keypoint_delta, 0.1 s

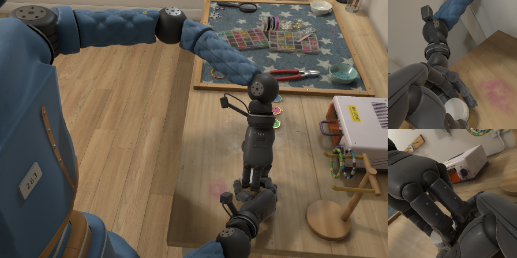R 137 713 511, -19 42 89, 98 0 21, 39, tips 19 18 124, 26 71 125, 6 76 124, -13 41 58. L 133 688 515, 0 100 -1, 7 1 100, 34, tips 20 -20 124, 26 -71 125, 6 -72 125, -14 -43 57. Camera 742, 0 71 70, 100 1 0

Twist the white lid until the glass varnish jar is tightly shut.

R501500500512501502483501496t502536489i499483496m500484495r500500500 L498504501506500487495501519t500467490i499518495m500517494r500500500
